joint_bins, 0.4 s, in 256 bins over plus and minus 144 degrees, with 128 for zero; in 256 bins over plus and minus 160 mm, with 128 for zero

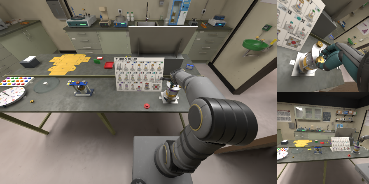R joints 4 1 -4 118 -31 27 46, 488 -87 198, 4 -1 -100, 87 -50 4, 19, tips 12 25 104, 19 56 105, 5 57 105. Torso joints 570. Base. Head 0 50. Camera 17 158 688, 64 0 -77, 0 -100 0

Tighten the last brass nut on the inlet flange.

124 133 129 122 122 143 150 15 128 128 128 128 127 128 128 127 128 128 128 128 128 128 128
